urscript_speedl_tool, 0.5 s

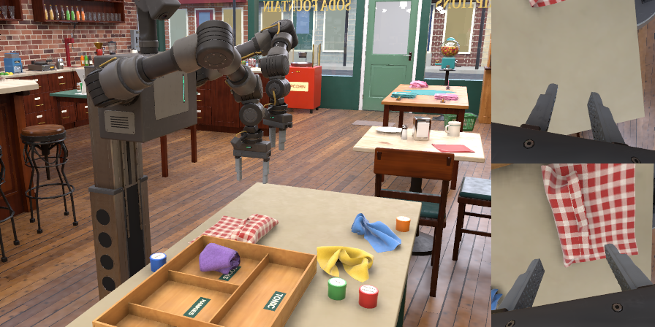R 20 455 1484, 0 100 0, -92 0 38, 78. L 113 407 1731, -1 100 1, -60 -1 80, 40. Base. Camera 657, 0 26 96, 100 0 0

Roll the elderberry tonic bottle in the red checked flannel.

speedl(in_tool([-0.012, -0.009, 0.115, 0.00, -0.01, 0.00]), a=5) # right
rq_move(91) # right
speedl(in_tool([-0.001, 0.000, -0.001, 0.00, 0.00, 0.00]), a=5) # left
rq_move(163) # left
set_base([0.000, 0.000, 0.000])
